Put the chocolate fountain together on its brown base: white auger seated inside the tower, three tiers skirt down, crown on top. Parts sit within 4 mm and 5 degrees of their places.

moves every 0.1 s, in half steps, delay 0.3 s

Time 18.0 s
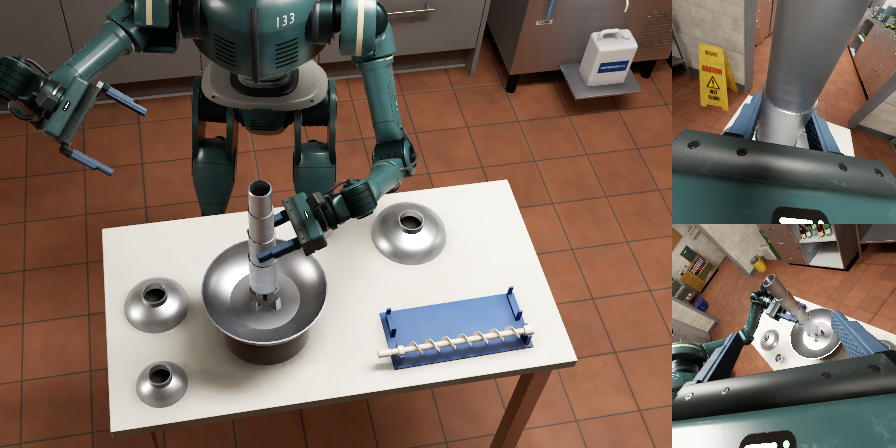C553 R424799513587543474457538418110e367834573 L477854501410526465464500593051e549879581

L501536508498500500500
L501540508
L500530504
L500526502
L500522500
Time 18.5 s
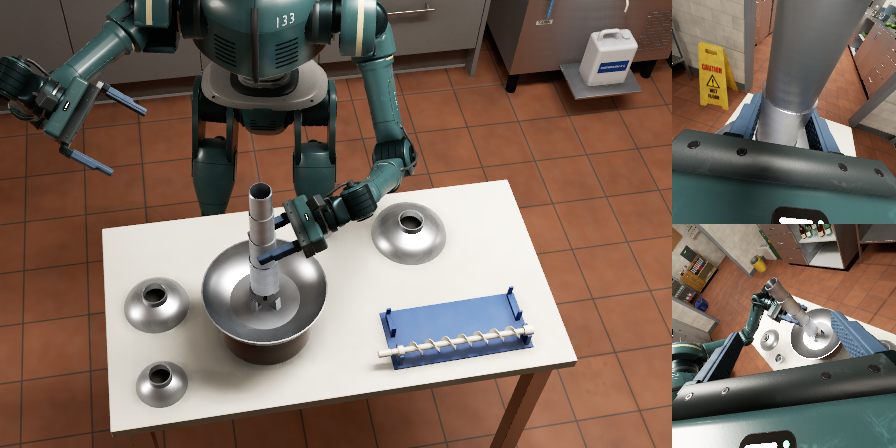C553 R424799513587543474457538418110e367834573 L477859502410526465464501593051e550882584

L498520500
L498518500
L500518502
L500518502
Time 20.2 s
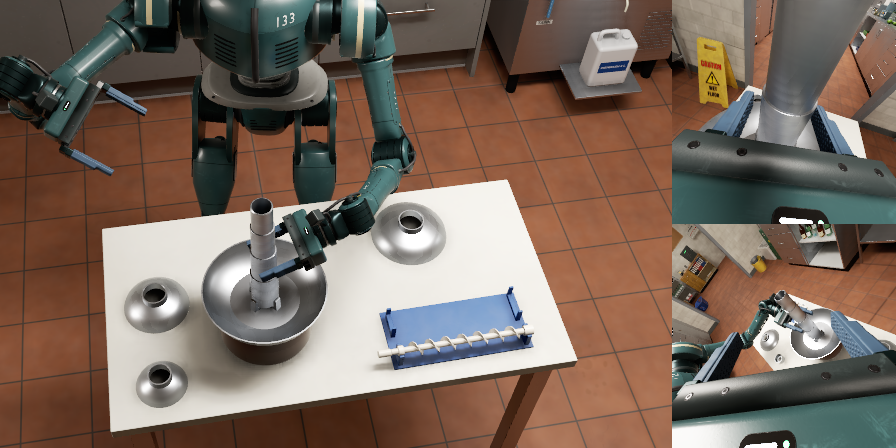C553 R424799513587543474457538418110e367834573 L477868503410526465464501593072e549884587

L525496510
L554490519500500500475
L581488526499500494500e549500527
L593494527499498488500e557494529
L588506518498498476500e560484520
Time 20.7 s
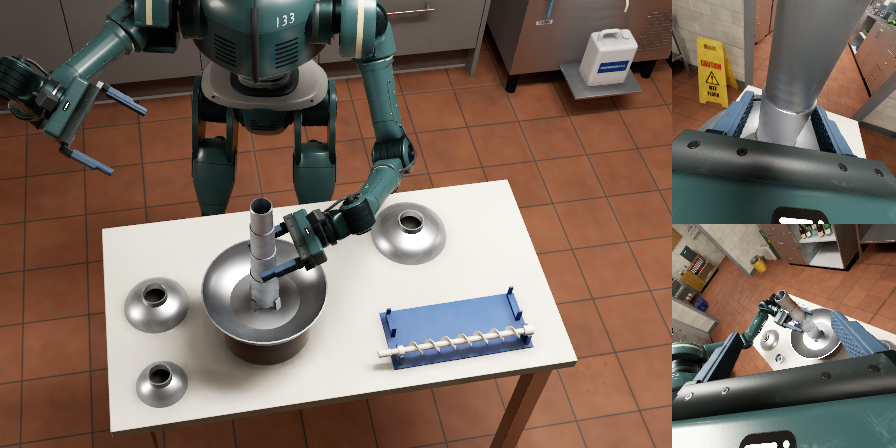C553 R424799513587543474457538418110e367834573 L480868504410526465464501593072e553884589

L579522506497498466500e555476511
L572532495494496462500
L567538490494496462500
L565542486496496462500
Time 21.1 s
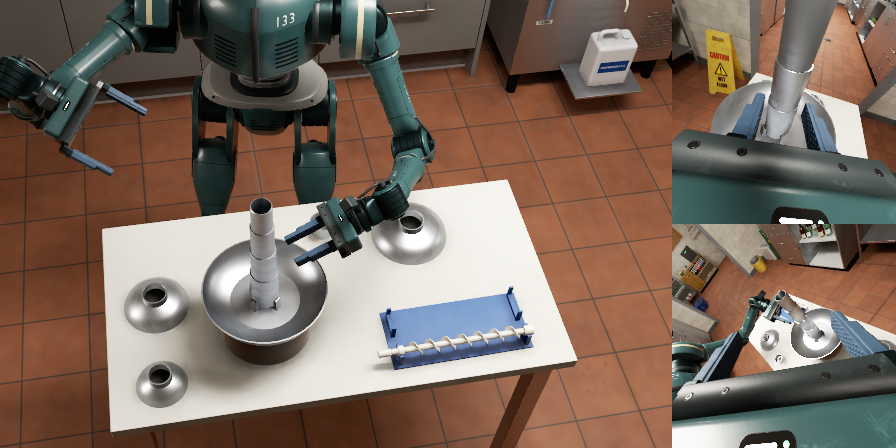C553 R424799513587543474457538418110e367834573 L498868509414537463463507593047e565881593

L563546484496496462500
L560550480496494462500
L558550478496494462500
L558550478496496462500
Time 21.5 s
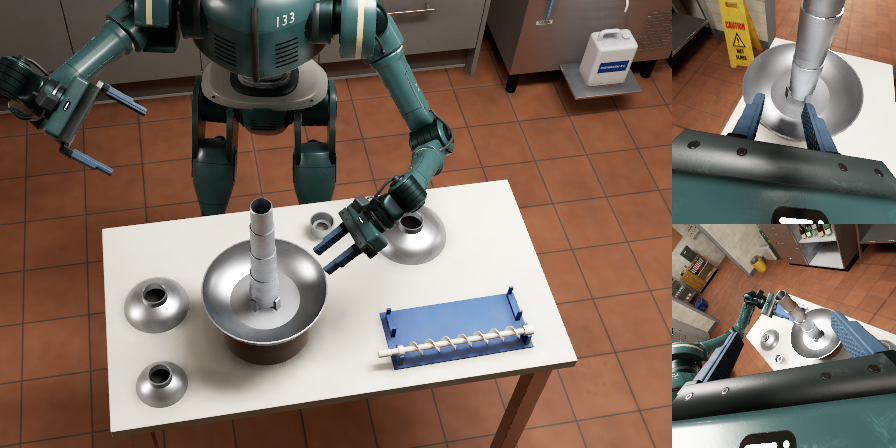C553 R424799513587543474457538418110e367834573 L513876506429557459464520591047e573876594

L558550478496496462500
L556550477494496462500
L554552475494494462500e499496494
L552552475496494462500
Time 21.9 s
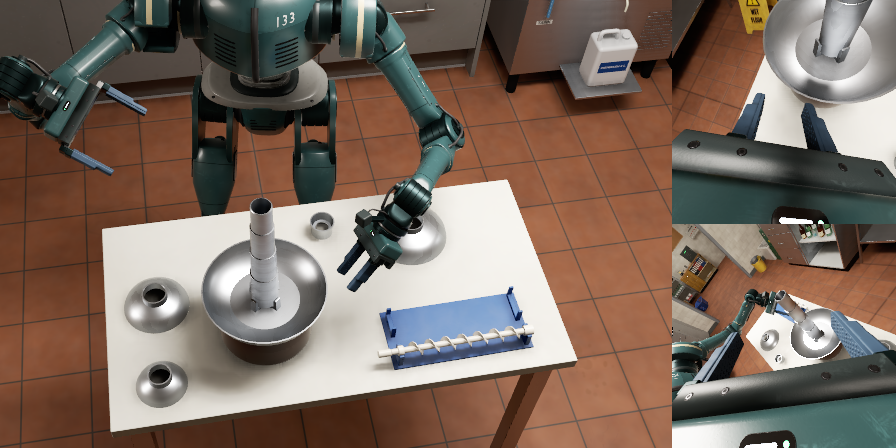C553 R424799513587543474457538418110e367834573 L525887502448573455468532589047e577872593

L550552473496496462500
L547556469496496462500
L541558470495496464500
L527552471496496476500
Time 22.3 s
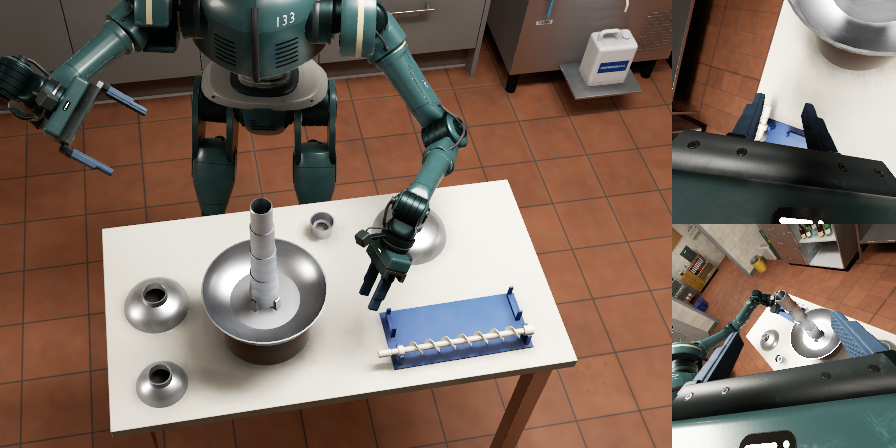C553 R424799513587543474457538418110e367834573 L536898496472583451475543587047e577871591

L514542477499498488500
L507526485499498494500
hold
hold
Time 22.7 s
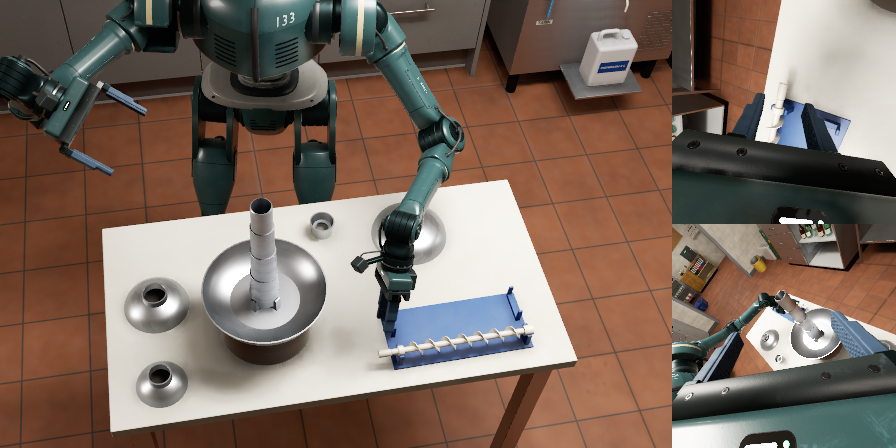C553 R424799513587543474457538418110e367834573 L544909490491585448483550585047e574871588

hold
L499518488
L498538474
L497548468500498500500
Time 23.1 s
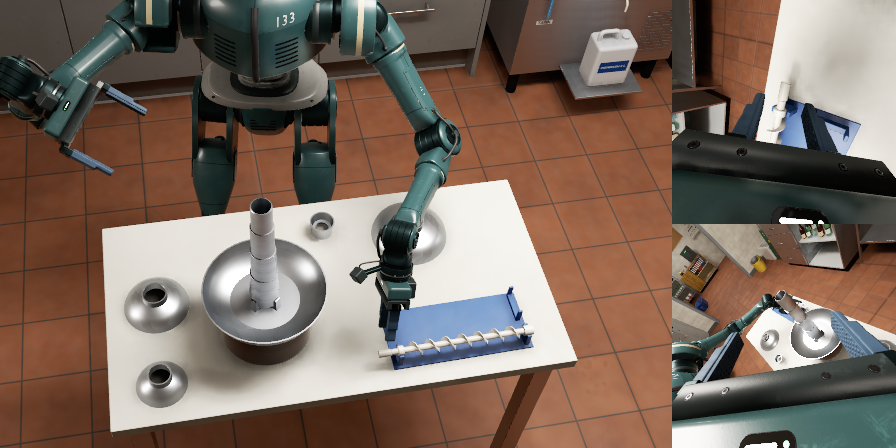C553 R424799513587543474457538418110e367834573 L544911489493585448483550585047e573872588

L497548470500498500480
L498540476
L498528482
L499516490
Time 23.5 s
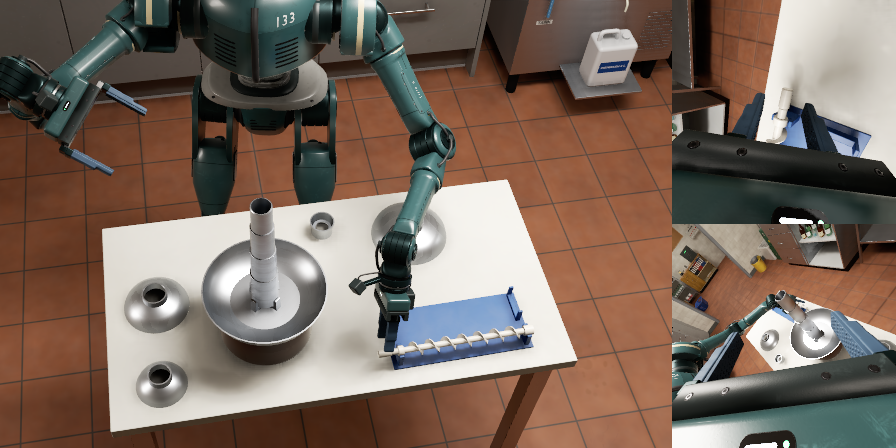C553 R424799513587543474457538418110e367834573 L544919484493585448482550585047e567873584

hold
hold
L498498500500500500473
L500500500
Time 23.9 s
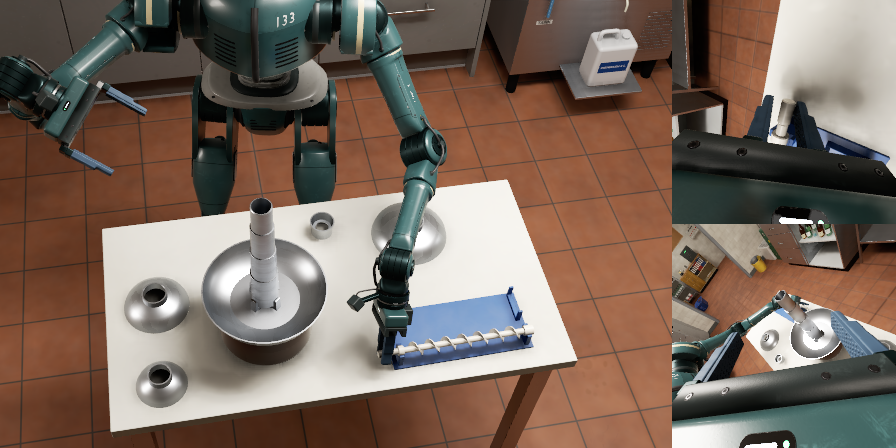C553 R424799513587543474457538418110e367834573 L544925480493585448482550585027e565873582

L500500500
hold
hold
hold
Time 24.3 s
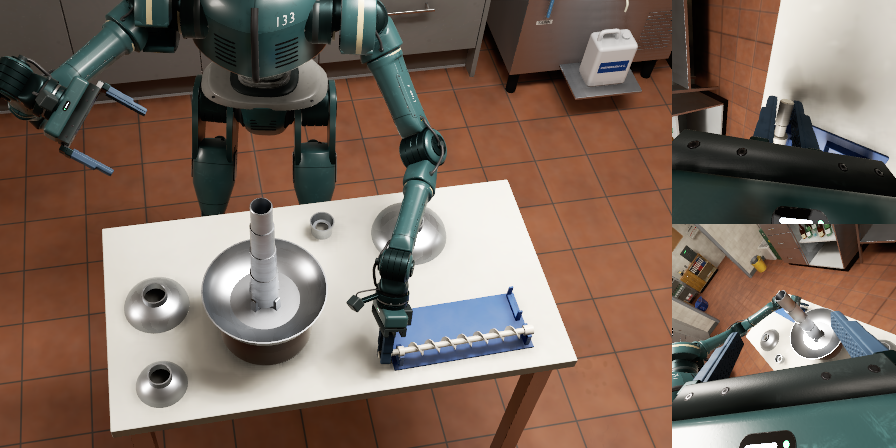C553 R424799513587543474457538418110e367834573 L544925480493585448482550585016e565873582

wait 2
L500472500
L500442500500500502500e512492499
L496414500498500504500e516486496
L490400503499500508500e520482496
L484390504497500514500
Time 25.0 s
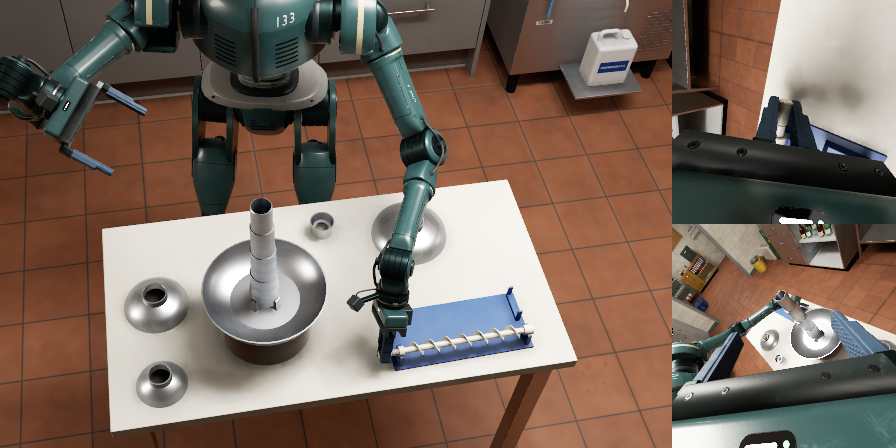C553 R424799513587543474457538418110e367834573 L544921480493585448482550585015e566872582

L480390504496500520500
L478388504494500525500
L476390504495500527500
L472390505495502527500e503484490
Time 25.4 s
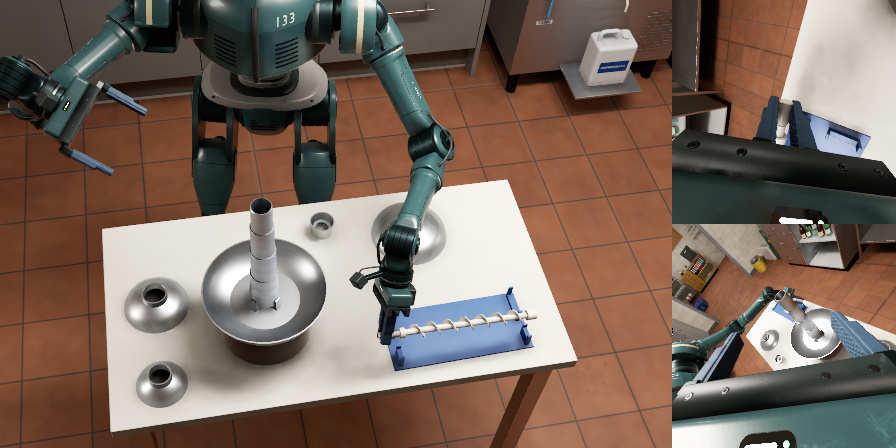C553 R424799513587543474457538418110e367834573 L541899481486583447477550584015e570868581

L471390507495502527500e499486486
L471390507495500529500e498484484
L471390507495500529500e496480482
L469388507495500529500e492480481
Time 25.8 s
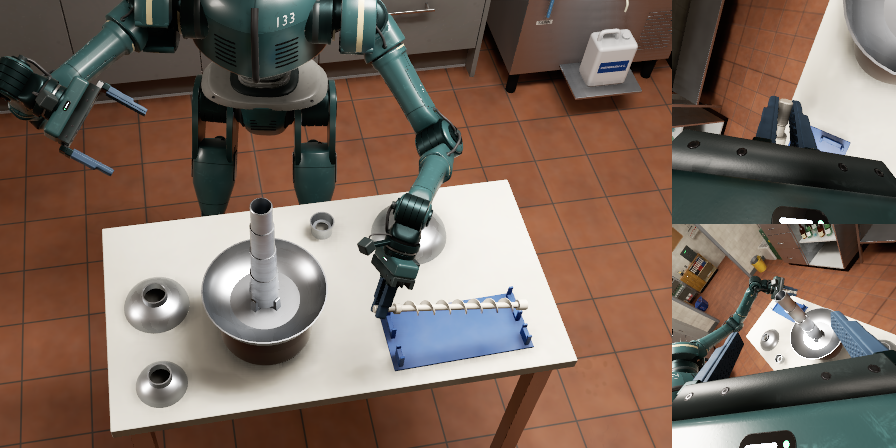C553 R424799513587543474457538418110e367834573 L536876482470577443468548582015e572864579

L469390507493500527500e490478477
L471390507493500527500e490476475
L471388507495500529500e487474473
L469388509495500529500e483474471
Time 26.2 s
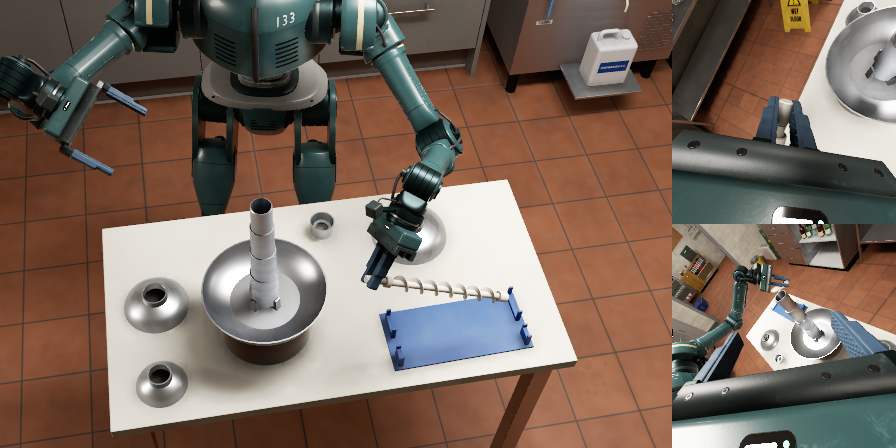C553 R424799513587543474457538418110e367834573 L530852484454566440458543580015e571860575

L467388509493500527500e481472472
L467388509493500527500e479470472
L469390509495500529500e477468472
L469390509495500529500e475466472
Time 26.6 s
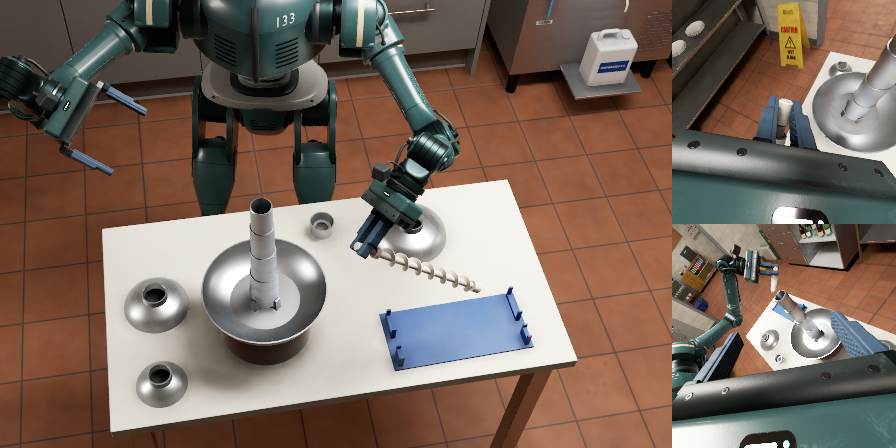C553 R424799513587543474457538418110e367834573 L523829486442552437449537578015e567854569

L467390509493500527500e473464472
L465388511493500527500e471464473
L465388511493500529500e469460473
L465390511493500529500e467460475
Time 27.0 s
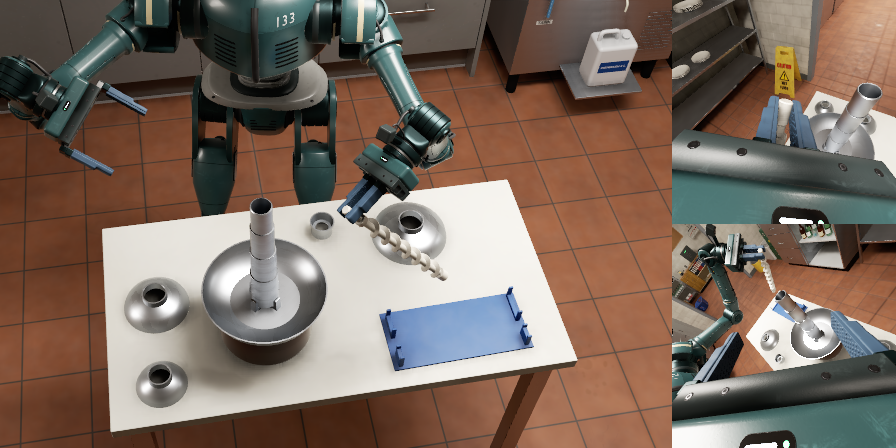C553 R424799513587543474457538418110e367834573 L516805488432536436442529577015e562847563

L465390511493500529500e466460477
L463390512493500529500e466458479
L463390514495500529500e466454481
L461392514495500527500e458454482
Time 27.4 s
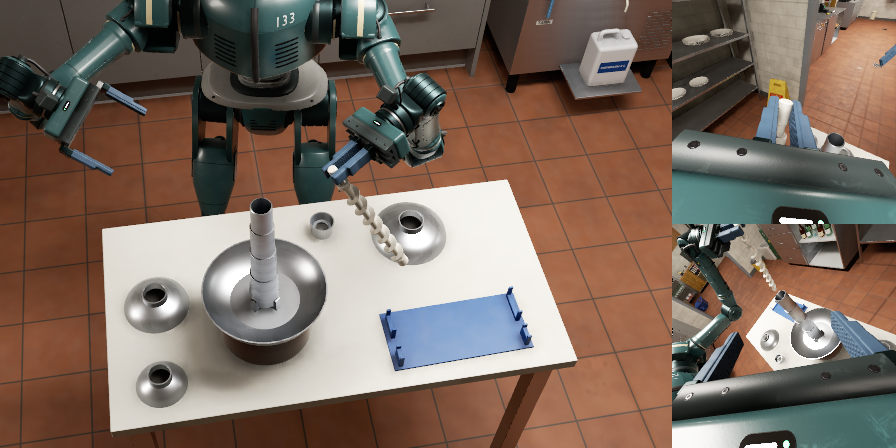C553 R424799513587543474457538418110e367834573 L509781491427518435438520576015e555838558

L457394516493500527500
L450398519493498527500
L444402521495498527500
L434418526496500520500
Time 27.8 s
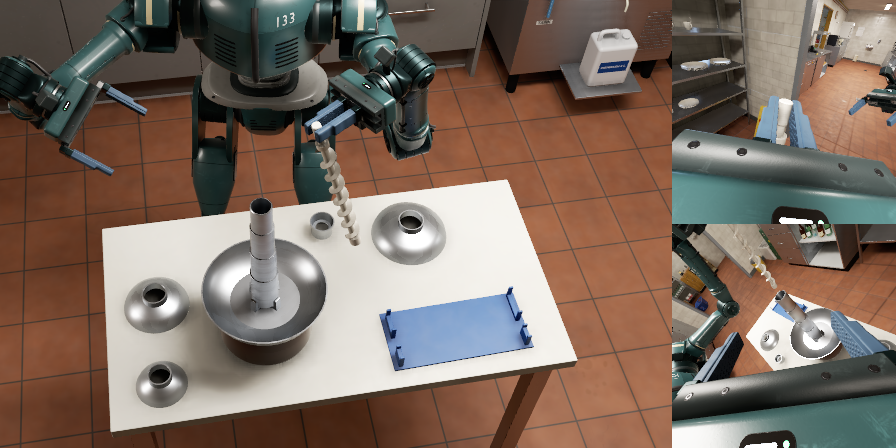C553 R424799513587543474457538418110e367834573 L501758494424500435435510575015e547828554

L428436529497500514500
L436462526
L450484519498500502500e468494499
L473498511
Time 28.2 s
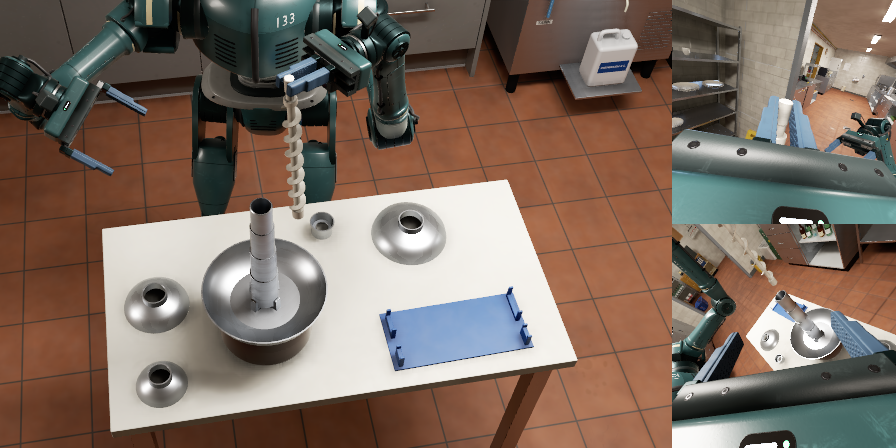C553 R424799513587543474457538418110e367834573 L488739499426485435434501575015e538819552

hold
hold
hold
L502526504500500502500
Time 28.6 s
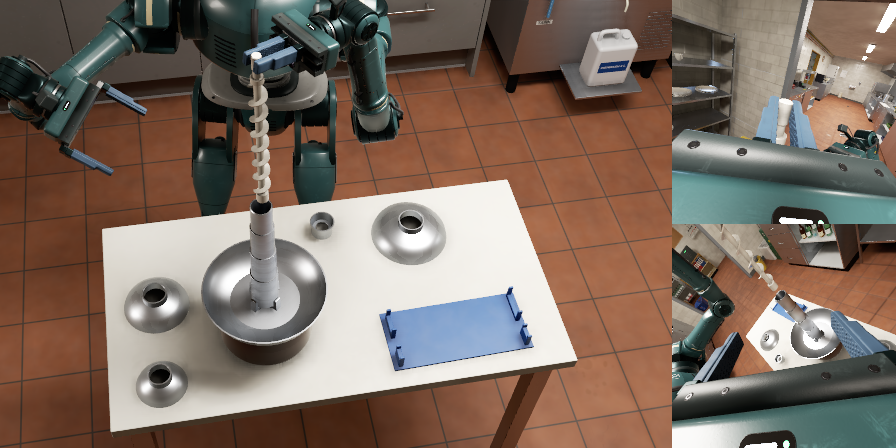C553 R424799513587543474457538418110e368834573 L479736502426483435433500575015e533818552

L503552508500500504500
L503572506
L500580504
L498586500e503584514
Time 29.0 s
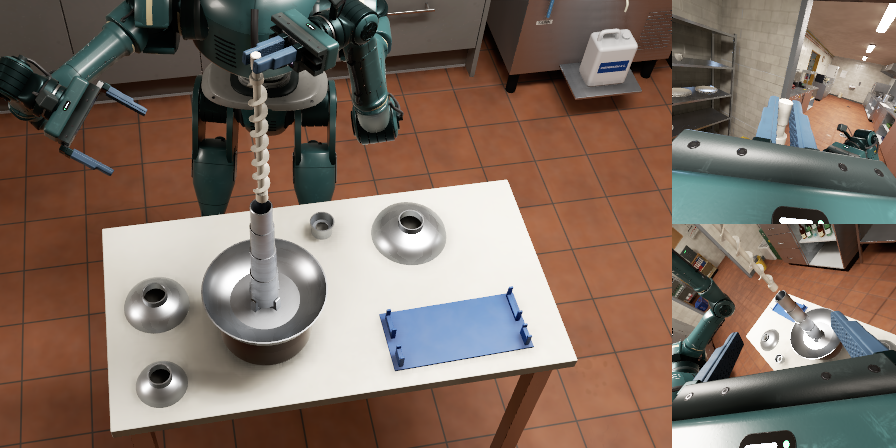C553 R424799513587543474457538418110e368834573 L479739503427482434433500575015e534824552

L498588500e502582518
L500586500e506582524
L500588500e511580527
L500586500e509576531
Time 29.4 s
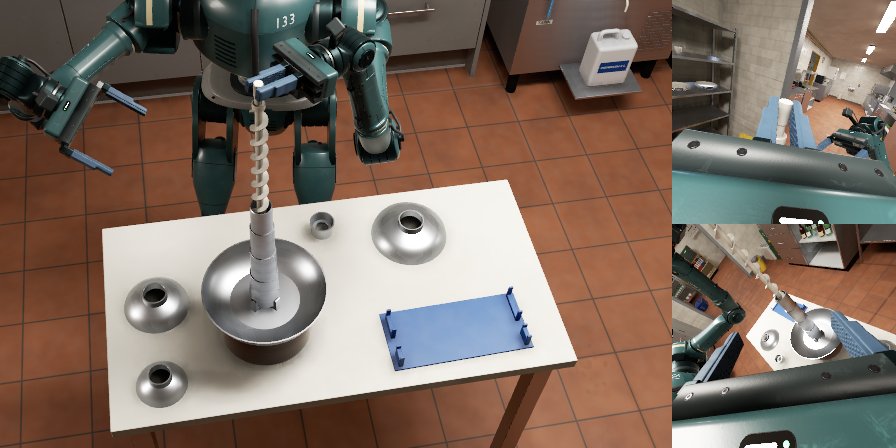C553 R424798513587543474457538418110e367834573 L479756503427481434433499575015e535841555

L498586500e509576535
L500586500e508568537
L500586500
L500586502
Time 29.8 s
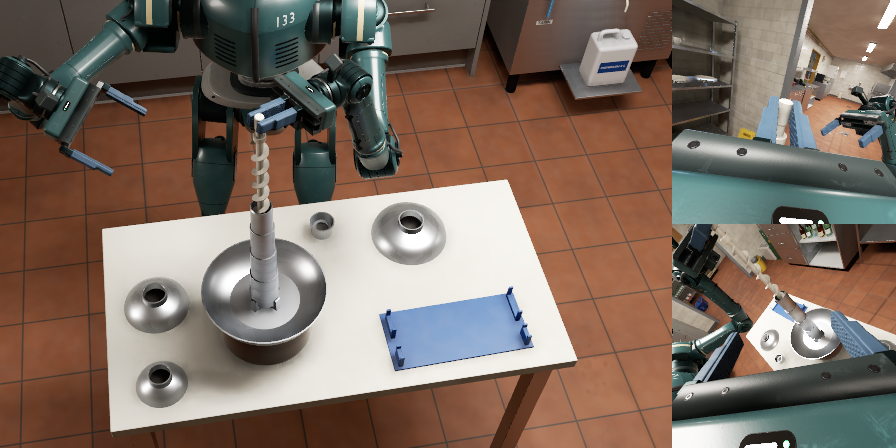C553 R424799513587543474457538418110e367834573 L480775503427481434433499575015e537858561

L498586502
L498586500500502500500
L500584500
L500574500
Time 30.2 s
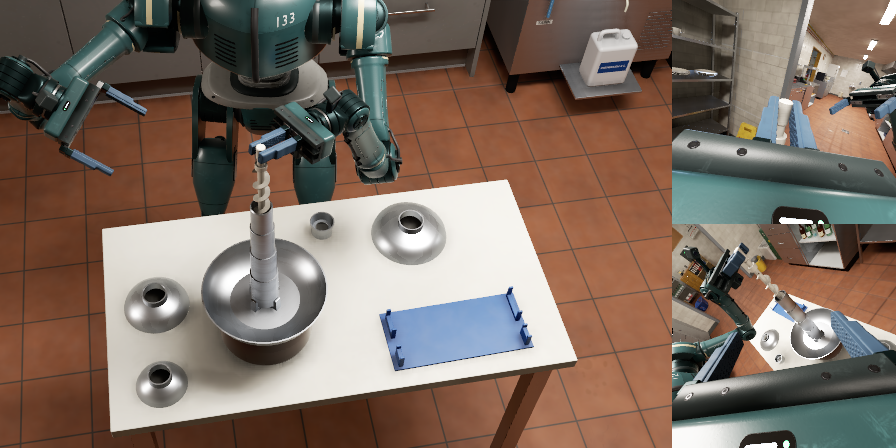C553 R424799513587543474457538418110e367834573 L480793504427481434433499574015e540872571

L500560500
L500546500
L500536500
L500520500
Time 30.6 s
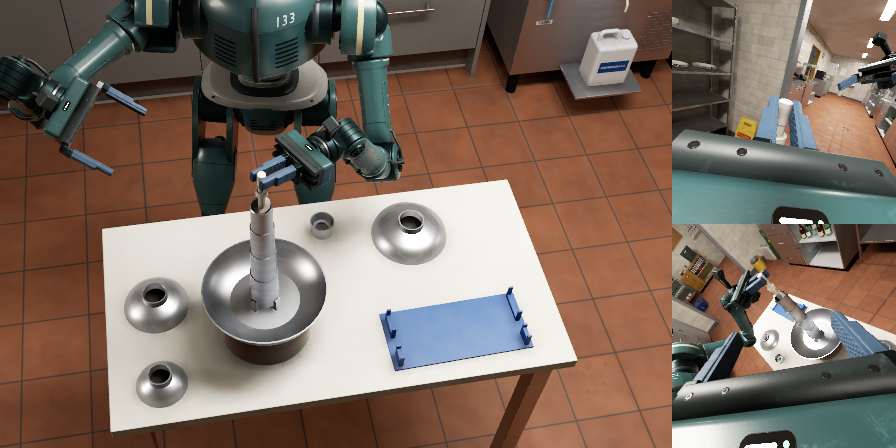C553 R424799513587543474457538418110e367834573 L479810503426481435434500575015e542881581

hold
hold
L500500500
L500504502
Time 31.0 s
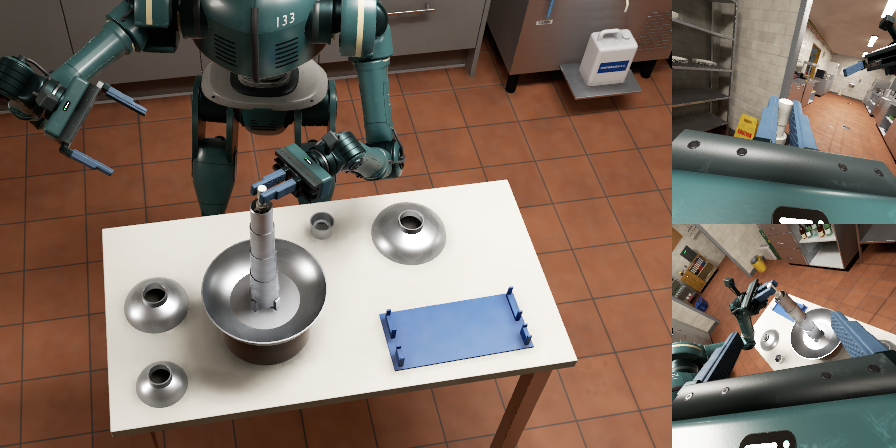C553 R424799513587543474457538418110e367834573 L479816503426482435434500575015e543883584

L500510502
L500512500
L500512500
L500512500
L500512500
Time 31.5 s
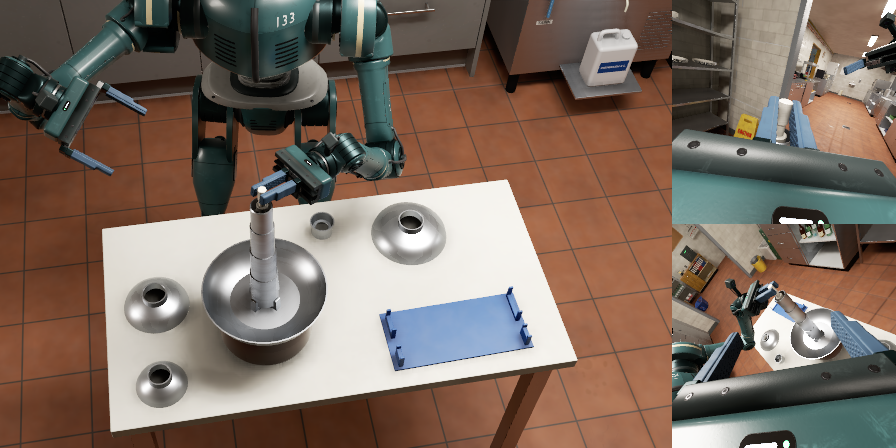C553 R424799513587543474457538418110e367834573 L479818503426481435434500575015e544884585

L500510500
L500510500
L500508500
hold
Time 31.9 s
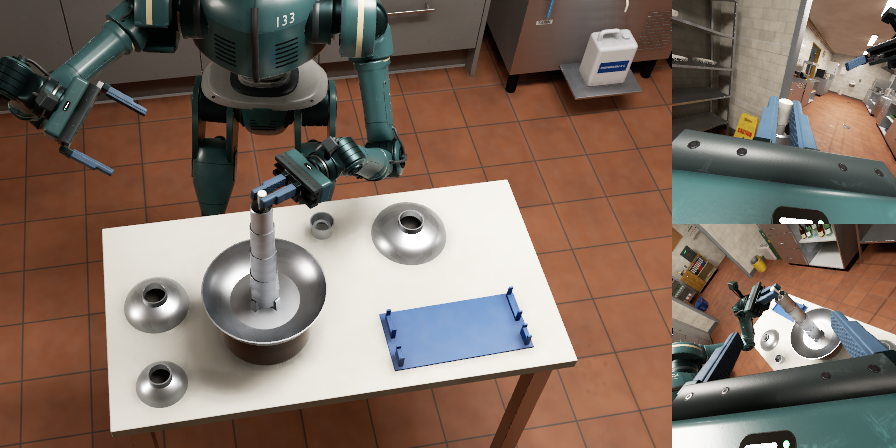C553 R424799513587543474457538418110e367834573 L479820503426482435434500575015e544885586

L500500500
hold
hold
hold
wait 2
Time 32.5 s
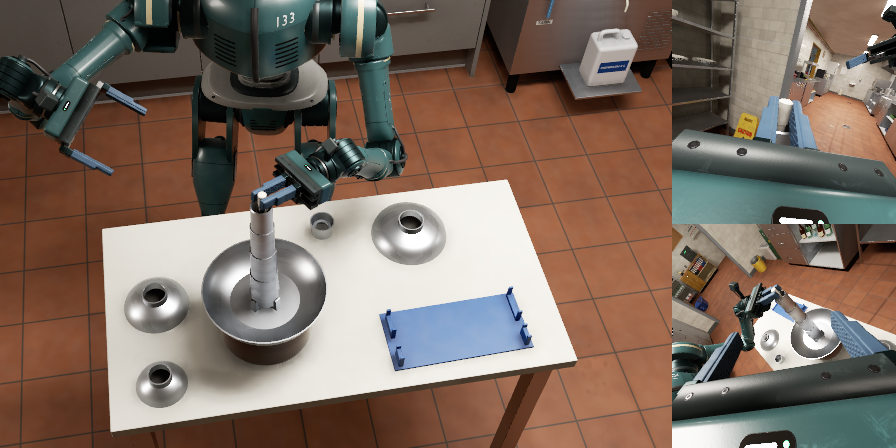C553 R424799513587543474457538418110e367834573 L479821503426481435434500575015e544885586

L500500502500500500520
hold
hold
hold
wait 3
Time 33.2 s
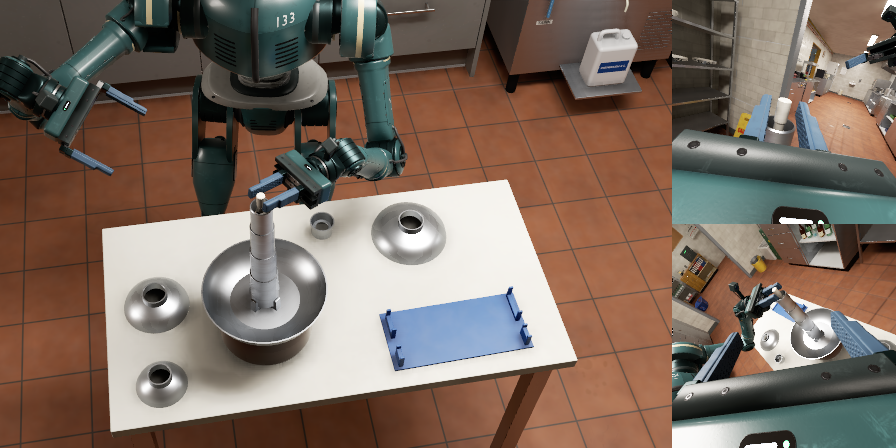C553 R424799513587543474457538418110e367834573 L479821504426481435434500575035e544885587

hold
hold
hold
L498500498
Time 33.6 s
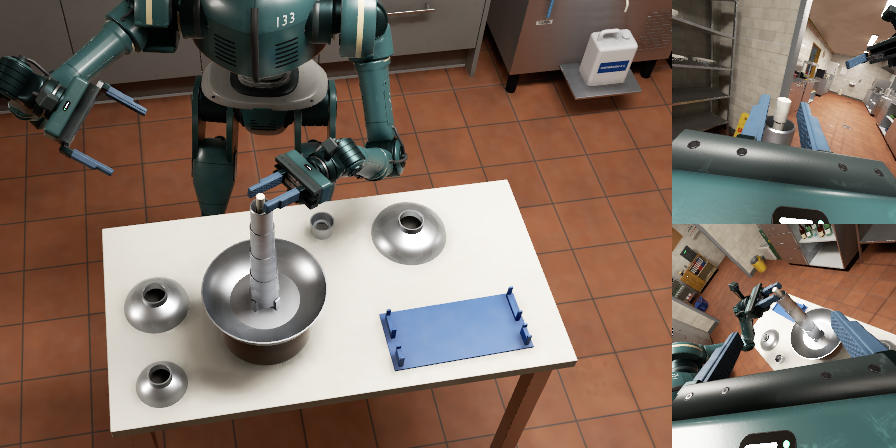C553 R424799513587543474457538418110e367834573 L479821504426481435434500575035e544885587

hold
hold
hold
L522494518
L544490540500500500540
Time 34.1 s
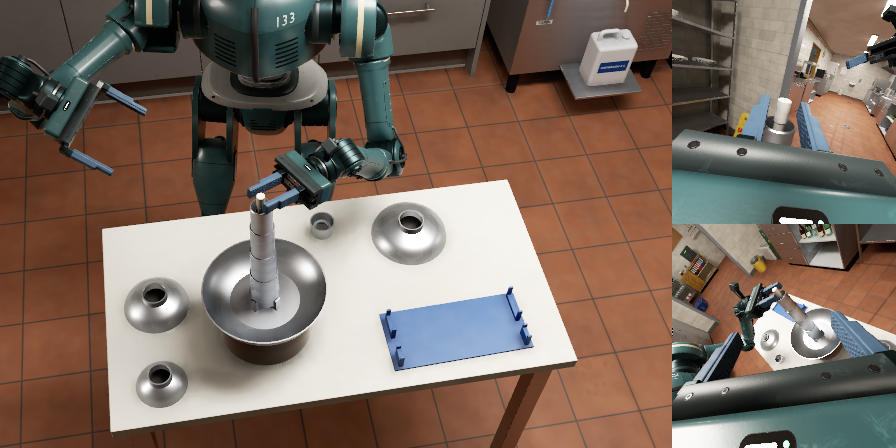C553 R424799513587543474457538418110e367834573 L479821503426481435434500575035e544885586

L566490558502500500540
L579496567502498498540
L583516570506498495540
L579538569509498493536
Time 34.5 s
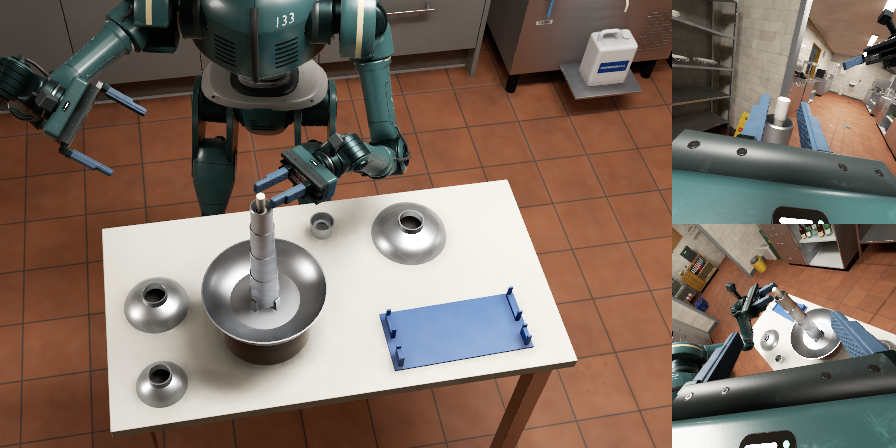C553 R424799513587543474457538418110e367834573 L485820509426482435434500575041e551886591

L575554565511498491500
L572562563513496489500
L572570561513496487500e547498616
L570574560513496487500e532494622
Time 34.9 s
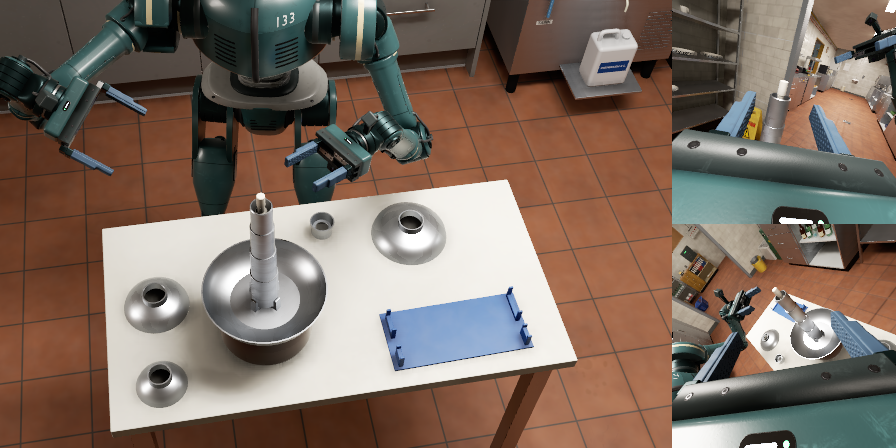C553 R424799513587543474457538418110e367834573 L502824524427488433432499574077e566888609

L568576558513498489500e518490621
L566578556513496489500e503488618
L566580556513496487500e489488614
L568582556513496487500
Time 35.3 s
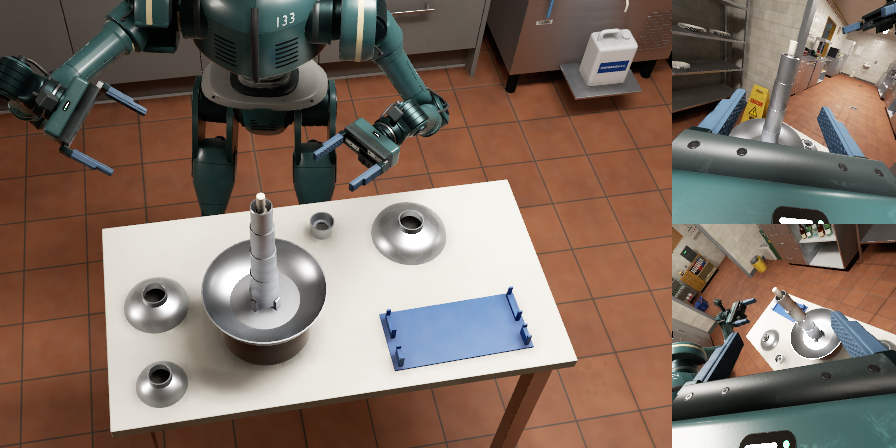C553 R424799513587543474457538418110e367834573 L517839537429501430430498571090e573887634

L568582556513496489500
L568582556513496489500
L568582556513496487500
L568584556513496487500
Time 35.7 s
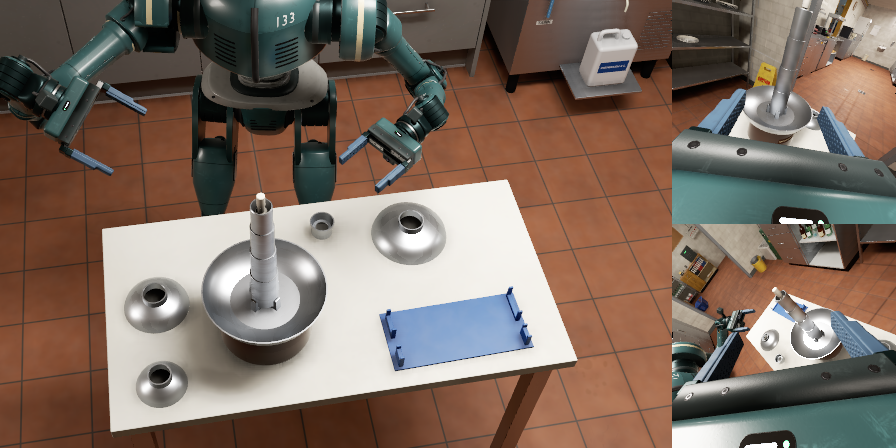C553 R424799513587543474457538418110e367834573 L531856548431514429428498569090e569883656

L568584556513496489500
L568582556513496489500
L566580556513496487500
L566580556515496487500
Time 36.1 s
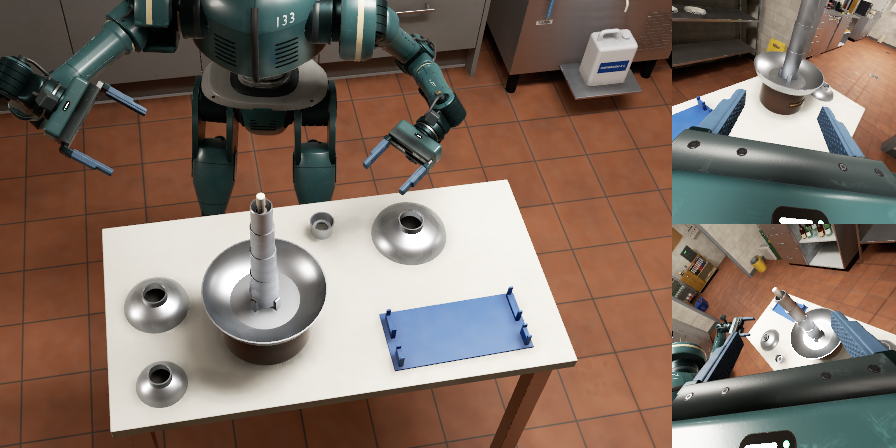C553 R424799513587543474457538418110e367834573 L545873560435526429426499567090e563879671

L566582556515496487500
L563586552513496489500
L555590545511496491500
L543588532509498491500
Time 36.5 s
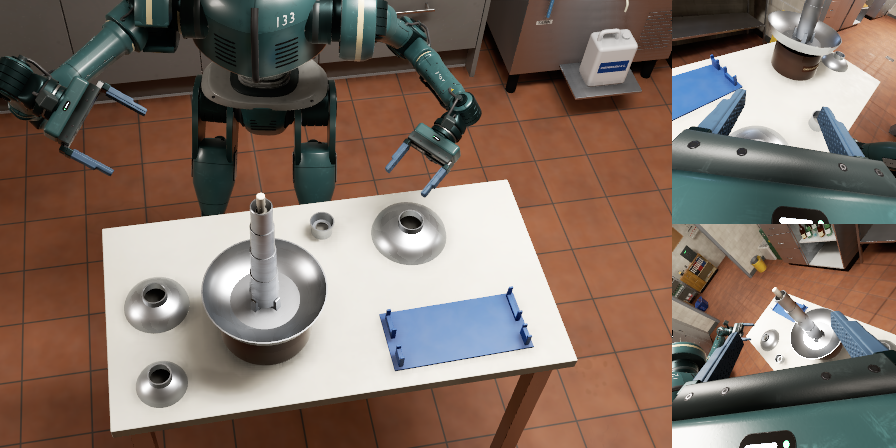C553 R424799513587543474457538418110e367834573 L559890572440539430424499565090e559874679

L521572510
L501552492
L495528488
hold
